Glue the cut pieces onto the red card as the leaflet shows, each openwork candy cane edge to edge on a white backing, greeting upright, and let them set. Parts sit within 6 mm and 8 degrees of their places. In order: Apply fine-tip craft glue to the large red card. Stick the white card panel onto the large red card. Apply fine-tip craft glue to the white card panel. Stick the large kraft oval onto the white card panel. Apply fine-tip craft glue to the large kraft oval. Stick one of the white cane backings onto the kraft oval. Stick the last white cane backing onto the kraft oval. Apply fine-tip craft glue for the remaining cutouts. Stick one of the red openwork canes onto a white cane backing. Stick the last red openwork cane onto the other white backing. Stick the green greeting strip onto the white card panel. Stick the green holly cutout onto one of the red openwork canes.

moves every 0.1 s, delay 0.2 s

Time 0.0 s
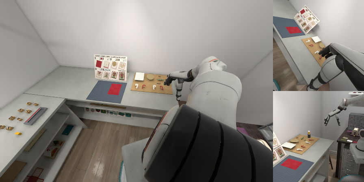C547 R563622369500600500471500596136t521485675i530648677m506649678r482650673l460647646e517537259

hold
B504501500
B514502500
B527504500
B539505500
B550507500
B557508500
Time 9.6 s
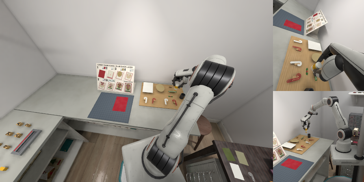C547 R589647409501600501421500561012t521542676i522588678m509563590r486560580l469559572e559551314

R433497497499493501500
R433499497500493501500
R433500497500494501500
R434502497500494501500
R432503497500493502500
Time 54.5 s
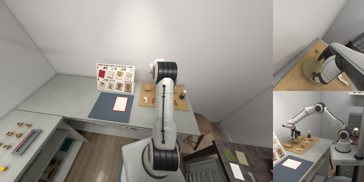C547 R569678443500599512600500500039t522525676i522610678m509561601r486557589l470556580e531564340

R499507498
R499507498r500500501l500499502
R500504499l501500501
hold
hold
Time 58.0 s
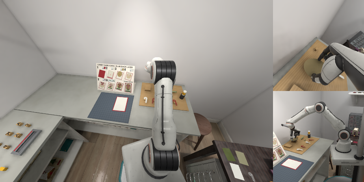C547 R561673440501599512600500496041t521523676i521609678m509562591r486558581l469559573e528562337

R442492473499501500500
R442494473499502500500
R443497474
R441499474499501501500
R442501473499501501500
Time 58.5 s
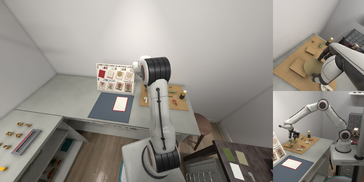C547 R532667427502599513600499494042t521523676i521609678m509564589r486560580l469559572e516554328

R443503474499501501500
R443504474499501501500
R443506474499501501500
R443509474499501501500
R443512474499501501500
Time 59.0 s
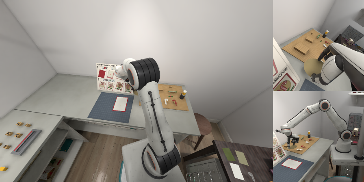C547 R500668413503599513600498492042t521523676i521609678m509564589r486560580l469559572e504553322

R445515475499501502500
R449518477499501502500
R457521480499501501500
R468523485
R481521491
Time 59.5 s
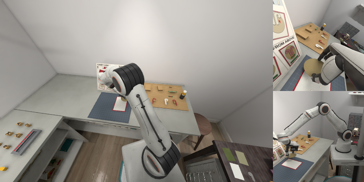C547 R470675399503599513599499490042t521523676i521609678m509564589r486560580l469559572e490559321

R492516495
R498509499500500502500
hold
hold
hold
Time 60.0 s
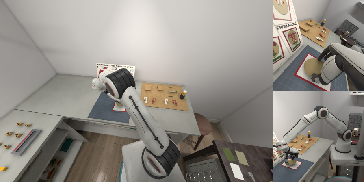C547 R460685395503599512599499489042t521523676i521609678m509564589r486560580l469559572e484565323

hold
hold
R502499500
hold
hold
hold
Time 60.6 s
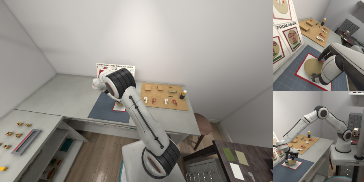C547 R460685395502599512599500489042t521523676i521609678m509564589r486560580l469559572e484565323

hold
R502503499
R502506498500501500500
R502507498
R501504499
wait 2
